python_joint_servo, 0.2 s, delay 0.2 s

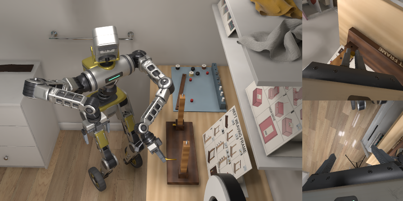R joints -24 129 35 113 -55 81 -140, 376 -275 288, 0 0 -100, 0 100 0, 110. L joints 90 -2 -108 70 -131 76 -34, 595 -23 118, 68 19 -70, -67 54 -51, 14. Torso joints 403. Base. Camera 1310 -662 1437, -58 45 -68, 61 79 0
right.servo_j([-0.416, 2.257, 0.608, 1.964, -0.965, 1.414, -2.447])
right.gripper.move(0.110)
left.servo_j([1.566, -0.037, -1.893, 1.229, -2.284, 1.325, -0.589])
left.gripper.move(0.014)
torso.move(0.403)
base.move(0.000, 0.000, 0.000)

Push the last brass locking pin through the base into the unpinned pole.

left.servo_j([1.484, -0.120, -1.921, 1.038, -2.302, 1.237, -0.639])
left.gripper.move(0.000)
